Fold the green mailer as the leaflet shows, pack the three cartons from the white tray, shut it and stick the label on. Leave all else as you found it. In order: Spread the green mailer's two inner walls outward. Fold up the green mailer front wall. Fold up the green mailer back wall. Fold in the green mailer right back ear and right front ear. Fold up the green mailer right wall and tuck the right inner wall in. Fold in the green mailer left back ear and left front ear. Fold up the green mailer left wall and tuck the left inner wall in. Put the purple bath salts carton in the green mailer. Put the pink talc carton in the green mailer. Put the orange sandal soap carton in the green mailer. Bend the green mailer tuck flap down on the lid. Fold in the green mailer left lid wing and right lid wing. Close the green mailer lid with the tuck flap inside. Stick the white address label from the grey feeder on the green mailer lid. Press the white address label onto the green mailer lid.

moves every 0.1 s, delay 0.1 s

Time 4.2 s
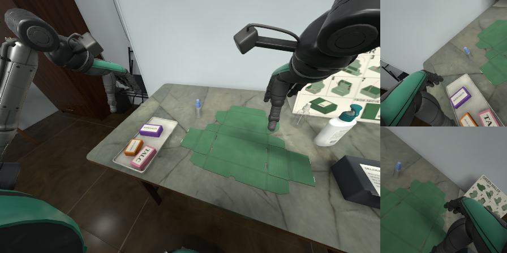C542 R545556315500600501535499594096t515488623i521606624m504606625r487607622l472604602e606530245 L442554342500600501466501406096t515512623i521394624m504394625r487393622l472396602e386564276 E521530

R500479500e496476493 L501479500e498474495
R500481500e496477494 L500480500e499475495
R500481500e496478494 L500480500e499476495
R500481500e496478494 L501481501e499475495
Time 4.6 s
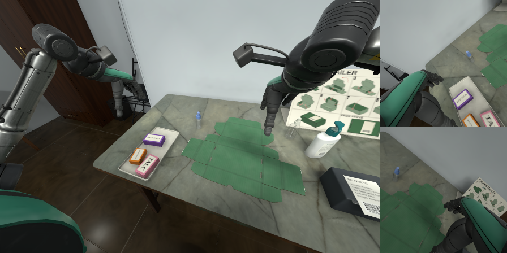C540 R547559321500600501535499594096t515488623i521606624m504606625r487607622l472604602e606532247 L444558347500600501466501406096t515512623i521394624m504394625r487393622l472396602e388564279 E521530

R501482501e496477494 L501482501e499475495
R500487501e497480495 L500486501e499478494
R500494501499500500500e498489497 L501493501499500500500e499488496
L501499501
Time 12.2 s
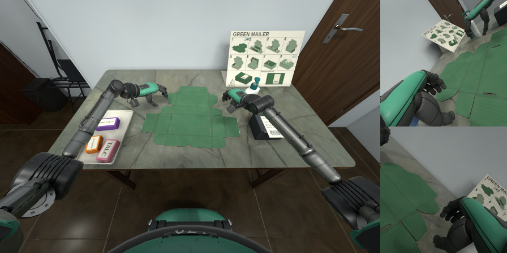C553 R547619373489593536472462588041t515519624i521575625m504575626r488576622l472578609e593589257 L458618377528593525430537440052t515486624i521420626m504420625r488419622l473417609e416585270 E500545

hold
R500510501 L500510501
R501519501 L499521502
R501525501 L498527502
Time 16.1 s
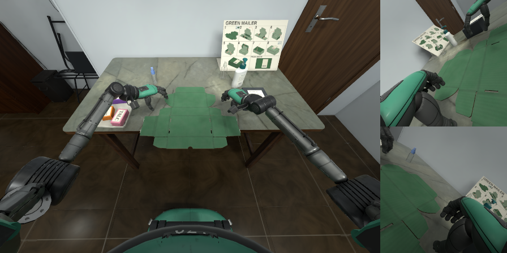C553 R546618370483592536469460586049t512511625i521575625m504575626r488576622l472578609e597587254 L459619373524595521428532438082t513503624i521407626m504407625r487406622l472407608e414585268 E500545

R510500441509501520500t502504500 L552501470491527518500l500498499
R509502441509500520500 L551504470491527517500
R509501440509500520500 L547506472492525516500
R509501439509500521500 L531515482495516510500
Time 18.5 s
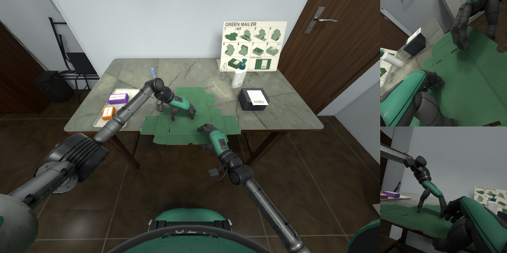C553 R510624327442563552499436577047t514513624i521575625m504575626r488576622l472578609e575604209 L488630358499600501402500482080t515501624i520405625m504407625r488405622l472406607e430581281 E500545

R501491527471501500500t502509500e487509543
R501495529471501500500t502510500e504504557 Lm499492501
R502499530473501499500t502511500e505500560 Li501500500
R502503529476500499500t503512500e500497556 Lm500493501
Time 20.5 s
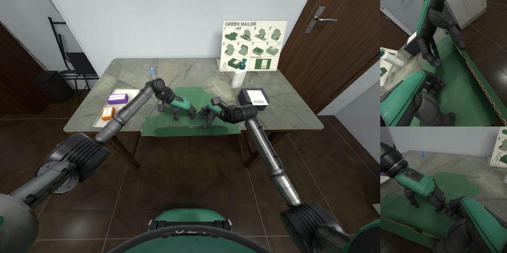C553 R512619342443582496496502600064t517507624i521587625m504587626r488588622l472589609e571604246 L488630358499600501402500482061t515488624i520412625m503413625r488418622l473418611e430581281 E500545

R498489489503500489500t498498500 L487490497497499504500i501507501m501505501l499496498
R494483504497500480500t499500500 L479470498495495502500l499495498
R484485521497500476500 L477466503492485496500t500501500i500501500m500501500l499492498
R473493529499500476500t500501500e479481558 L476480504487475492500t501488499i500506500m500502500
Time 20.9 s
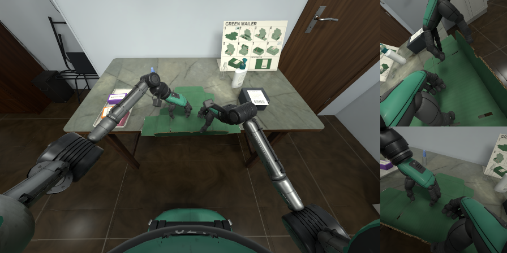C553 R511614340459591499497500600067t515505624i521587625m504587626r488588622l472589609e572604244 L483622356498600496403498476054t515487624i521418626m504418625r488419622l473417611e427580280 E500545

R468499523500500478500e485478552 L476490504484469490500t500500501i500502500l499496499
R470504511501500482500e490479540 L477491504484468489500t500494500i500504500m500503500l500505500
R475515503501500489500e494487521 L477490503484468489500t499506500i500499500m500501500l500504500
R480524499e499493510 L477491502484468489500
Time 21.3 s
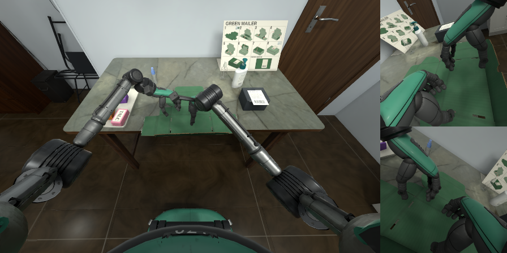C553 R499615347487599499497501600066t515506624i521587625m504587626r488588622l472589609e565596265 L474617357520596478422502437047t515482625i521421625m504420625r488419622l473415610e420581276 E500545

R489529499e502499501 L477492502484468489500l500501499e482505485
R497530499e502503495 L477493502484468489500t500502500l500502500
R500525499 L476492502484468489500
R500518499 L477492502484468489500
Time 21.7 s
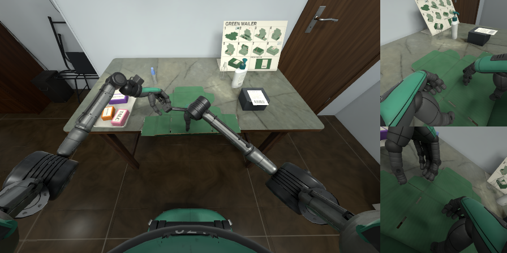C553 R496627347488599499497501600066t515506624i521587625m504587626r488588622l472589609e565594267 L465613358546584473458494409052t515487624i521420625m504420625r488419622l472417609e413584270 E500545

R500511500 L477492501484468489500
R500510499500500500500 L478494502484469489500
R500509497503500500500 L480502507480476485500
R500507496507500500500e503509486 L483510513476483481500
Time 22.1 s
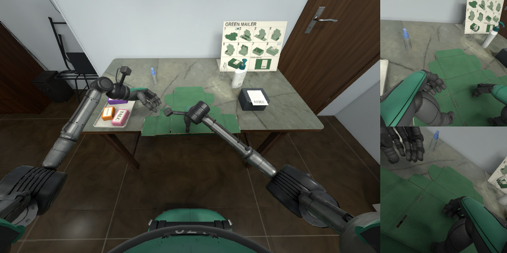C553 R495630349488599502497498600066t515506624i521587625m504586624r488588622l472589609e565595266 L456610359570569482499475403052t515487624i521420625m504420625r488419622l472417609e408586263 E500545

R500507496512500500500m500502501e506511481 L486516517474488477500
R501506496515500500500e509511479 L488518517475491477500
R501507495515499500500 L490516515478493479500
R501507496513500500500t501501500 L492514513482493483500
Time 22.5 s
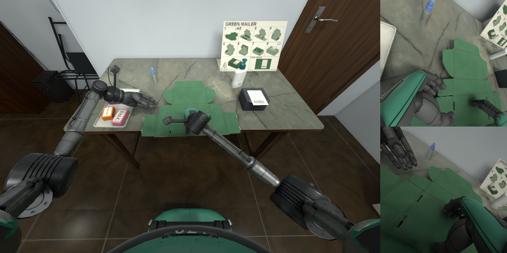C553 R495628347488597519497480598066t514506624i521587625m504587625r488588622l472589609e567598261 L451615365591534476500443418052t515487624i521420625m504420625r488419622l472417609e413584271 E500545

R501508497511500500500 L493513511484494485500
R501508498511500500500 L496510507489496491500
R501508498512500500500 L498505503495498497500
R501508498509500500500
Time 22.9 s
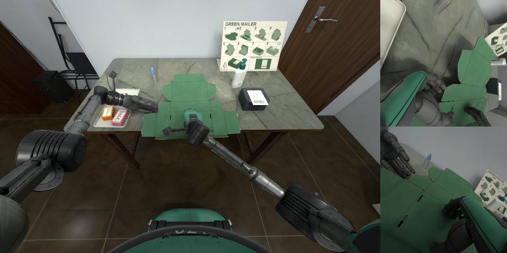C553 R495627346488593534496465594066t514506624i521587625m504587626r488588622l472589609e569601255 L449617369597512479493429430052t515487624i521420625m504420625r488419622l472417609e420575282 E500545

Rt502501501
Rt502500501 L500501502500500500500
hold
Rt502499501m501500500
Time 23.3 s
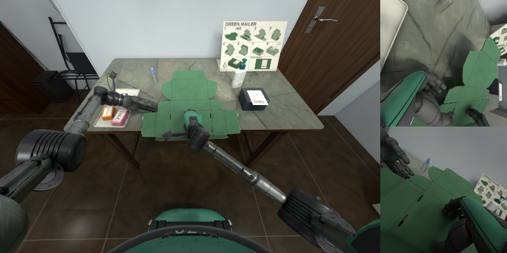C553 R495627346488591539496460592065t514507624i521587625m504588626r488588622l472589609e570602253 L449618369597512479494429430052t515487624i521420625m504420625r488419622l472417609e420574282 E500545

hold
hold
L499502502
Rt502498500 L499503502
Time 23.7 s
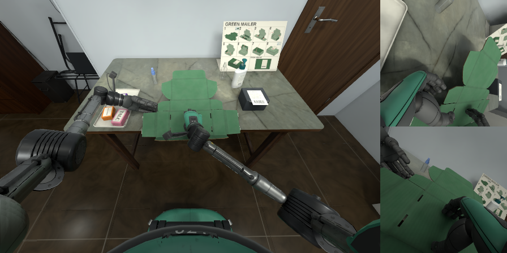C553 R495627346488591539496460592065t514507625i521587625m504588625r488588622l472589609e570602253 L449618369597512479494429430052t515487624i521420625m504420625r488419622l472417609e420574282 E500545

Rm500499500
Rt503498500 L500501502
hold
hold
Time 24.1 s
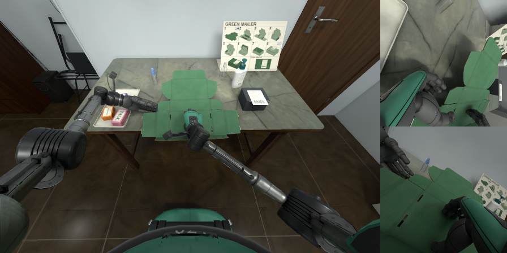C553 R495627346488591539496460592066t514507625i521587625m504588625r488588622l472589609e570602253 L449618369597512479494429430052t515487624i521420625m504420625r488419622l472417609e420573283 E500545

L516502502499500500500
L531502503498501500500
L540503503497501500500
L539502504497500500500
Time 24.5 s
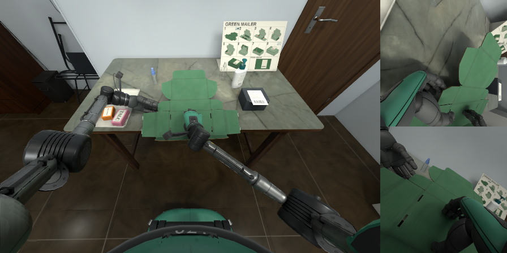C553 R495627346488591539496460592066t515507624i521587625m504588625r488588622l472589609e570602253 L457618370597511478493428431052t515487624i521420625m504420625r488419622l472417609e422576282 E500545

Rt503498500 L539503503497500499500
L536502502498501499500
L523497500502501500500
R501509502 L508493498507500500500
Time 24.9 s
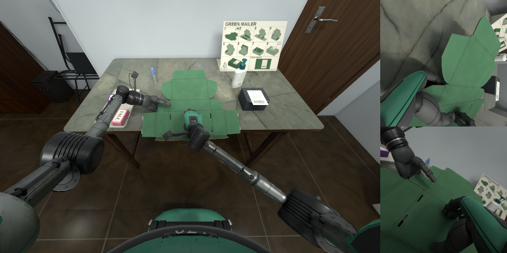C553 R495627346488591539496460592066t515506624i521587625m504588625r488588622l472589609e570602253 L473619370597510477492426434052t515487624i521420625m504420625r488419622l472417609e429578282 E500545

Rt503498500 L500492495513499500500
L499493493518500500500
R501510503497501500500 L500497493522501502500
R501510504493501500500m500500501 L500500494524502505500i501502500
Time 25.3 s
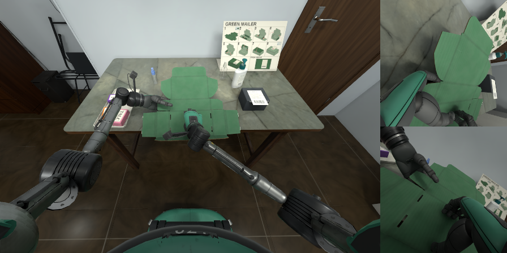C553 R495627346488591540496460591066t515506624i521587625m504587624r488588622l472589609e570602253 L473616368596516479493441419053t515487624i520417626m504420625r488419622l472417609e426586275 E500545

R501511505489500500500t504499501 L500503492528503508500i501504500e492517476
R501512505485500500500t504500501m499500502 L501505490532503509500i501506500e493518472
R501512505483500500500m499501503 L502510490532501509500i501508500
R501513504482501500500t504501500m499502503 L502514490529499508500i501510499
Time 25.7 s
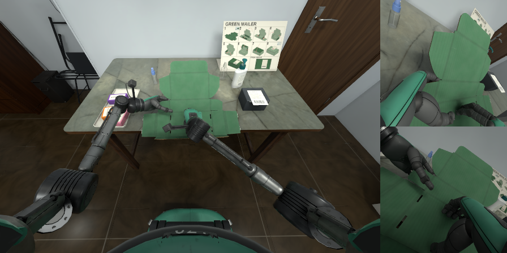C553 R495628347488596526496474596067t515504625i521587625m504586624r488588622l472589609e569600257 L473618364593536487495478403055t515487624i521414625m504420625r488419622l472417609e424594265 E500545

R501513503483501500500t501503500i500498500m500501501 L503515491526498507500i501511499
R501513502484500500500t501508500i500496500m500500501 L503515492524498506500i501511499
R501512501488500500500t501509500i500495500m500499500 L502513494522498504500i500511499
R501510500492500500500t500507500i500498500m500499501 L503512495522499502500i500511499e511509485
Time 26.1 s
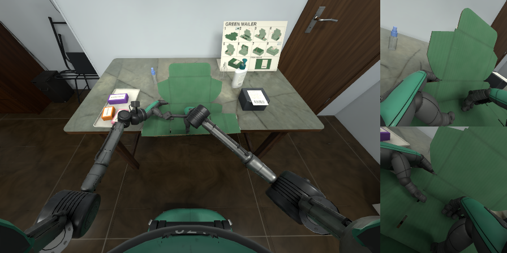C553 R495629348488599505496494600065t515505624i521585625m504586624r488588622l472589609e565597263 L474625361588547505499513401054t515487624i521417625m504420625r488419622l472417609e426601253 E500545

Rt500506500i500501500m500499501 L503511496528500501500i500511500e516507490
R501509499t500504500i500502500m500500501 L504511497533501501500
Rt500503500i500502500 L504509498524500501500
R502508499t501502500i500502500 L504507499510500501500
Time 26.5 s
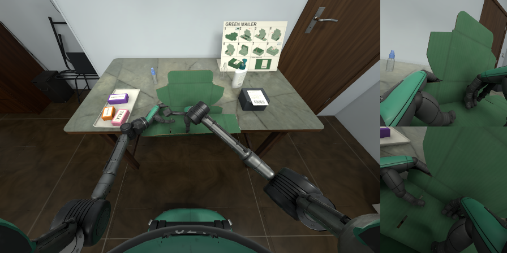C553 R495630348488599502496498600063t515507624i521585625m504587624r488588622l472589609e563597265 L474628361588542524499551414049t519485624i521423625m504420625r488419622l472417609e433604249 E500545

R503499500 Lt495502500i500504499
R505488502t500501500e505496505 Lt493503500
R505486503t500498500i500501500 Lt492504500i500503500
R503492502499500501500t500498500i500501500m500501500 Lt490504500i500502500
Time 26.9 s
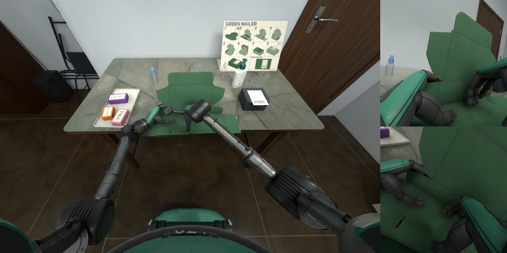C553 R497627348488599501496499600063t515508624i521586625m504587625r488588622l472589609e564596265 L474628361587541525499554416048t521484624i521423625m504420625r488419622l472417609e436604249 E500545

Lt489505500i501501500
L502505499501500501500t488505500
R499500500 Lt488506499i501500500
Lt487506499
R502499500t500503500i500497500m500498500r500498500l500499500 Lt486507499
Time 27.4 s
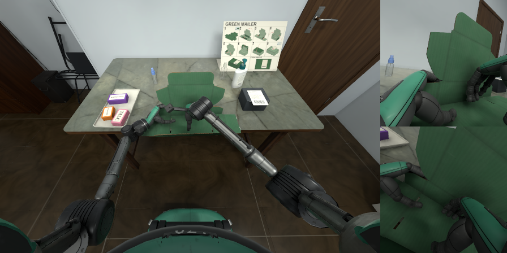C553 R497626348488599500496500600065t515506624i521587625m504588625r488588622l472589609e565595266 L474628361587541526499554416048t520484624i521422625m504420625r488419622l472417609e436604249 E500545

R519498501499500504500t500509500i500492500m500492500r500492500l500494500 Lt485507499i500499500
R540497502498500509500t500511500i500489500m500488500r500488500l500490500 Lt484508499
R552496502497499512500i500496500m500498500r500494500l500495499 Lt483508499
R553495502497499513500t500499500i500499500m500499500r500499500l500503499 Lt482509498i501499500
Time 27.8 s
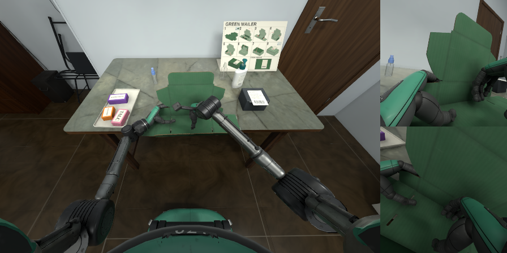C553 R504625349482598499496501600051t515514624i521580625m504580625r488581622l473582610e571596263 L474628361588541526499554416048t519484624i521421625m504420625r488419622l472417609e436604249 E500545

R552495502497499513500t500502500i500498500m500497500r500498500l500500499 Lt482509498
R552496502497499512500t501511498i500493499m500495499l500496500 Lt481510498i502498500
R552496502496499512500t500501500i500499500m500499500r500498500l500499500
R553496503496500512500t500503500i500498500m500499500r500499500l500498500 Lt480511498
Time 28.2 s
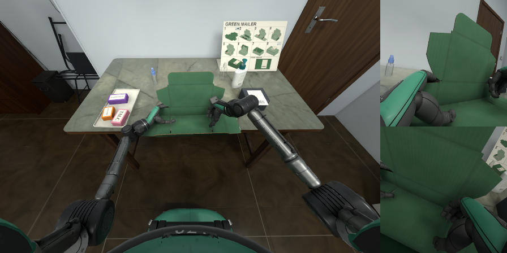C553 R525622349464593495494503600042t515519624i521575625m504577625r488577622l472580609e586594255 L474628361588541526500554416049t519484624i521421625m504420625r488419622l472417609e436604249 E500545

R552498514499499508500t499496501i500501501 Lt479511498
R547501526501498504500
R525502537500499504500i500501500 Lt478512497
R500503541497500508500 Lt478513497i501498501
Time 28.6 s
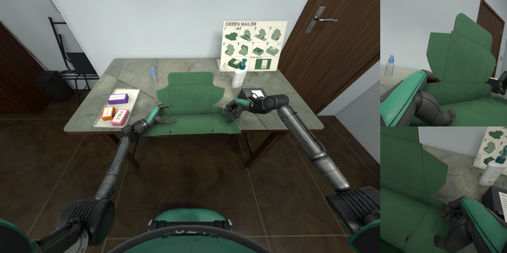C553 R546621355454588492491505600041t515519624i521575626m504576625r488576622l472578609e594590254 L474628361588541526500553415049t518484624i521420625m504420625r488419622l472417609e436604249 E500545

R484504529492500517500 Lt477513497
R479506511489500525500 Lt477513496
R483505489493502520500 Lt476514496
R490502473499504508500 Lt475514496i501499499
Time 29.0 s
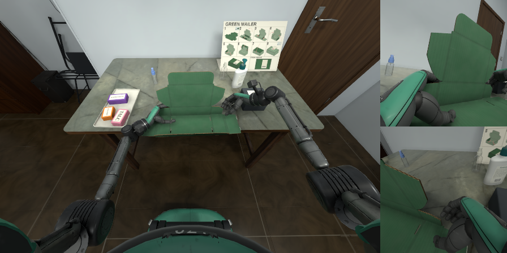C553 R543622365435574484489512599042t515518624i521575625m504576625r488576622l472578609e586588265 L474627361588540525500553415050t518485624i521419626m504420625r488419622l472417609e436604249 E500545

R489500467503504501500
R482500469504504500500 Li502499499
R474501476504504500500i500498500 Lt475514495
R469502483505506500500
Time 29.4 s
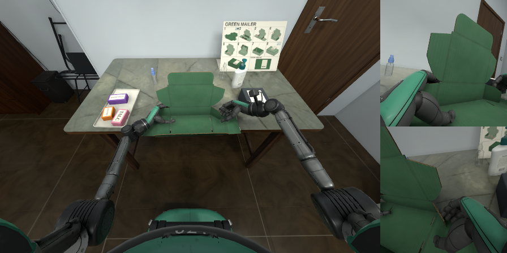C553 R537622354429569489494509599043t515518624i521577625m504576625r488576622l472578609e588595252 L474627361588540525500553415050t517485625i521420625m504420625r488419622l472417609e435604249 E500545

R466503492508509500500i500497500 Lt474515495
R466503499512511500500
R470503506512511500500
R476503510510510500500
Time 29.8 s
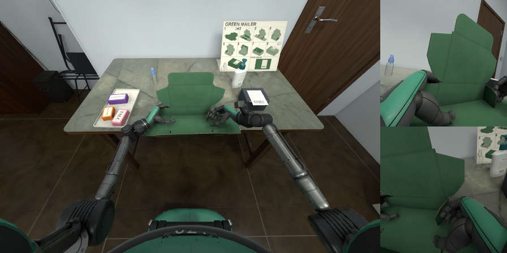C553 R526623350429570503504500600042t515518624i521575625m504576625r488576622l472578609e584600243 L474627361588540525500553415050t516485624i521420625m504420625r488419622l472417609e436604249 E500545

R486502510506507500500 Lt474514494
R493502506i501501500 Li501498501
Lt474513494
R499501502i500501500 Lt475512494
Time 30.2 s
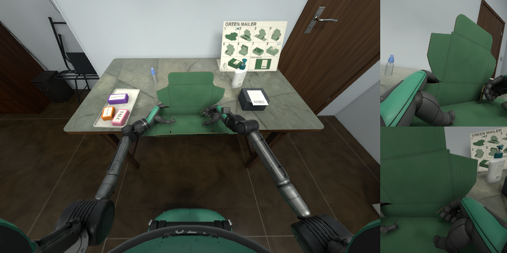C553 R517624353430569520516488598041t515518624i521574625m504575625r488576622l472578609e576604240 L474627361588540525500553415051t516486624i521420625m504420625r488419622l472417609e436604249 E500545

hold
Lt479512495
Rm500501501 Lt483513496
R502499500500499500500 Lt480512495i501501499
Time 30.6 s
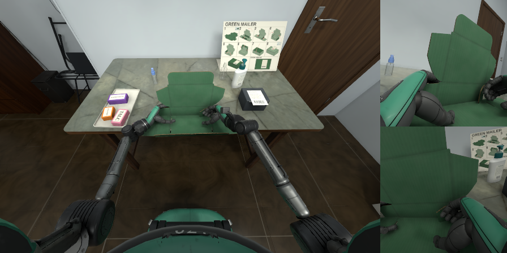C553 R517624353430569520516488598041t515518624i521575625m504575625r488576622l472578609e575604240 L474627361588540526501553415051t516485623i521418626m504420625r488419622l472417609e436604249 E500545

R515488493495495500500 Lt486513497
R531474483490491500500 Lt483511496
R539470472488491497500 Lt488511498
R537477463489495493500 Lt485510497
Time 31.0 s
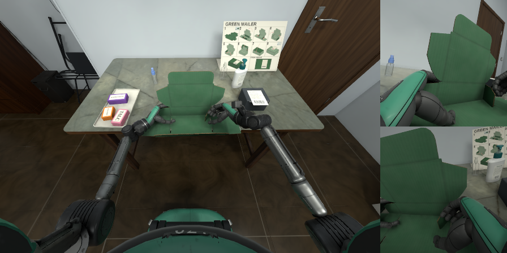C553 R526617348429570509509496600042t515518624i521575625m504576626r488576622l472578609e583601241 L474627361588540526500554416051t517486622i521419625m504420625r488419622l472417609e436604249 E500545

R533485456489500489500m500500499 Lt488510498i501501500
R529491451490503487500 Lt490511498
R518502449491505490500
R506514451492507495500 Lt493511499i501501501
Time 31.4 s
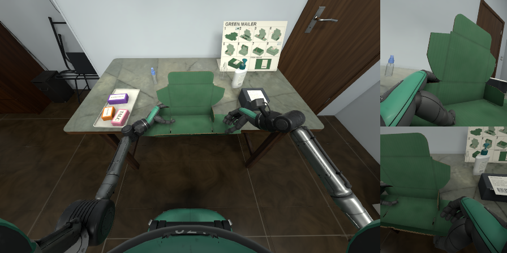C553 R539612329441581499511508599042t515518624i521575625m504576625r488576622l472578609e598594232 L474628361588541526500554416051t518486622i521420625m504420625r488419622l472417609e436604249 E500545

R500526468494506498500 Lt492511499
R499531491496504499500
R497519517497503499500
R493501535497503498500
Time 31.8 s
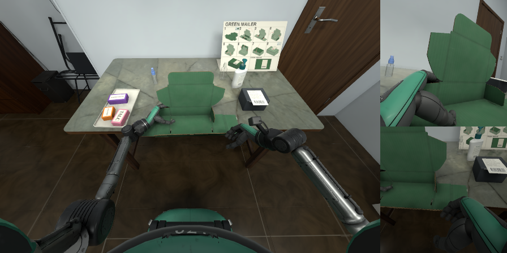C553 R539622319443582498519515597041t515518624i521574625m504576625r488576622l472578609e599594220 L474628361587541526500554416052t519487622i522419626m504420625r488419622l472417609e436604249 E500545

R485492540498503493500 Li500501500
R478493535500500488500i500502500 Lt490510499
R474498527505492483500
R474502520509483481500 Lt491508499
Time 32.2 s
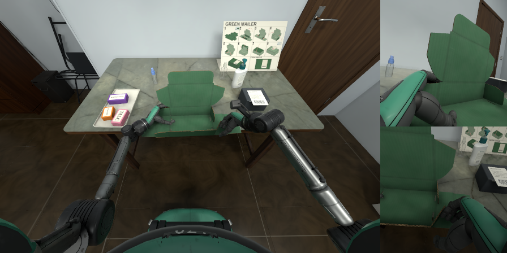C553 R534620333451587498522515596041t515518624i521574625m504576625r488576622l472578609e592597237 L474627361587541526499554416053t520488621i522420626m504420625r488419622l472417609e436604249 E500545

R476503512512471481500 Lt490507499
R479502506513461483500
R483501501512456487500t501502500i501501500 Li500501499
R485501499509455491500
